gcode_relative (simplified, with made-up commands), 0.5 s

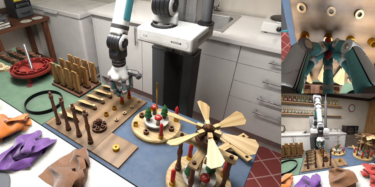R 494 27 909, 0 0 -100, 67 -74 0, 7, tips 0 -12 145, 11 -3 146, 7 9 146, -7 10 146, -11 -4 146. Base. Camera 1142 616 1509, -66 -49 -57, -58 81 -2

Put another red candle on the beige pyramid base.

G91 G1 X6.8 Y10.0 Z26.3 A-0.1 B0.1 C-2.5 S18.9
